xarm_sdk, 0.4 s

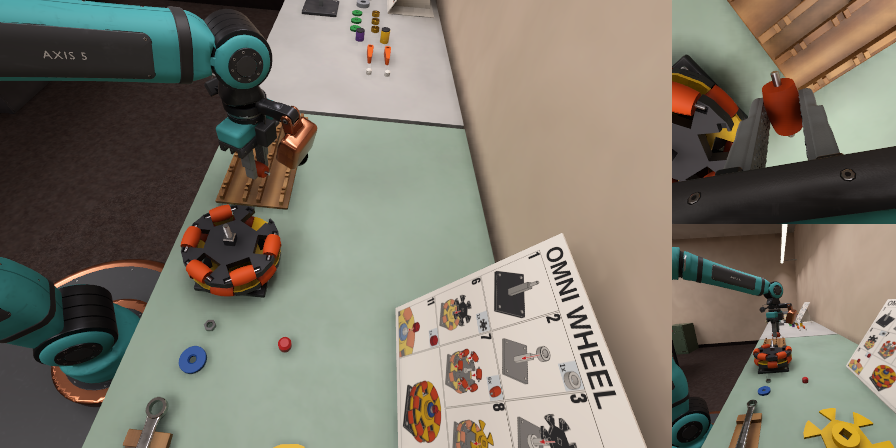R 451 223 117, 0 1 -100, 45 89 1, 25. Camera 590 -260 581, 3 60 -80, 100 2 5
arm.set_servo_cartesian([451.4, 223.0, 116.7, 179.6, -0.4, 153.3])
arm.set_gripper_position(197)

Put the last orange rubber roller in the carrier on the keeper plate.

arm.set_servo_cartesian([464.7, 134.8, 120.6, 180.1, -0.2, 146.6])
arm.set_gripper_position(0)
